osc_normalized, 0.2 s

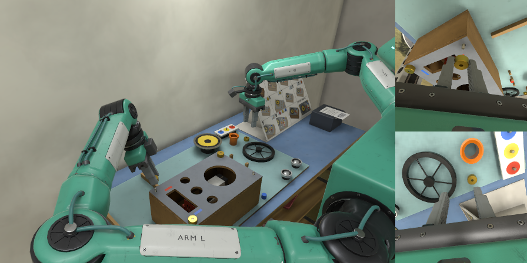R 640 -286 120, -1 0 -100, 97 -26 -1, 42. L 561 263 185, -22 -26 -94, 76 -65 0, 23. Base. Camera 15 618 716, 62 -59 -51, -69 -72 0

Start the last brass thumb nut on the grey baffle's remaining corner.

[0.036, -0.028, -0.090, -0.009, -0.006, 0.230, 0.23, 0.000, 0.000, 0.000, 0.000, 0.000, 0.000, 1.00, 0.000, 0.000, 0.000]
